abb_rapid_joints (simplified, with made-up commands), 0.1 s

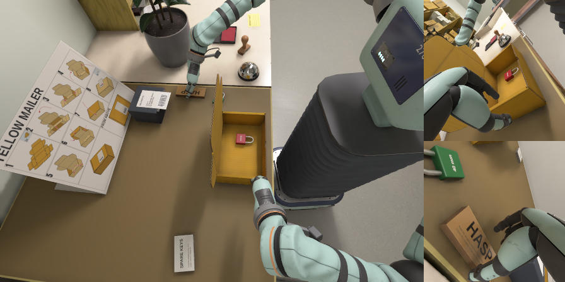R joints 71 47 -77 62 124 -43 -62, 632 -186 33, 37 -8 -93, 19 98 -1, 47, tips 13 -1 105, 13 80 106, 5 37 62. L joints 27 53 -6 101 132 -103 -21, 433 258 130, 3 -20 -98, -14 97 -20, 17, tips 12 -19 104, 13 -60 106, 5 -37 62. Torso joints 316. Base. Camera 520 371 680, 5 -44 -90, -100 4 -7
T_ROB_R: MoveAbsJ [70.6,46.7,-76.9,62.3,123.6,-42.6,-61.6], v10, fine, tool0;
T_ROB_R: g_MoveTo 46.8;
T_ROB_R: Set_thumb [13.1,-0.9,104.9];
T_ROB_R: Set_index [12.8,80.3,105.7];
T_ROB_R: Set_middle [5.2,36.8,62.1];
T_ROB_L: MoveAbsJ [27.1,52.8,-6.0,101.0,131.8,-102.9,-20.7], v10, fine, tool0;
T_ROB_L: g_MoveTo 17.4;
T_ROB_L: Set_thumb [12.4,-18.5,104.3];
T_ROB_L: Set_index [13.0,-60.4,105.6];
T_ROB_L: Set_middle [5.3,-36.8,62.4];
Set_torso [316.4];
Set_base [0.0,0.0,0.0];

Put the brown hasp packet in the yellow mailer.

T_ROB_R: MoveAbsJ [69.1,45.5,-76.3,60.9,123.2,-41.9,-63.1], v80, fine, tool0;
T_ROB_R: g_MoveTo 42.8;
T_ROB_R: Set_thumb [13.1,2.2,104.9];
T_ROB_R: Set_index [12.8,77.3,105.7];
T_ROB_R: Set_middle [5.2,36.9,61.9];
T_ROB_L: MoveAbsJ [27.1,52.9,-6.0,101.1,131.8,-102.8,-20.7], v10, fine, tool0;
T_ROB_L: g_MoveTo 17.7;
T_ROB_L: Set_thumb [12.5,-18.3,104.4];
T_ROB_L: Set_index [13.1,-59.5,105.3];
T_ROB_L: Set_middle [5.3,-36.8,62.6];
Set_base [-0.1,0.2,0.0];
